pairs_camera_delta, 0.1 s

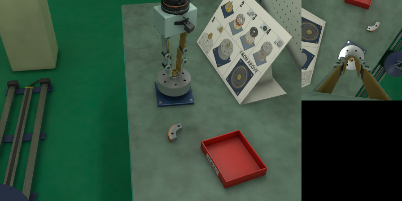R 84 -119 1400, 3 73 68, -89 33 -32, 31. Camera 999, -3 -73 -68

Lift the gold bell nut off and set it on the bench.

position x=+0 y=+0 z=+0 rotation rx=+0.5 ry=+14.9 rz=+13.9
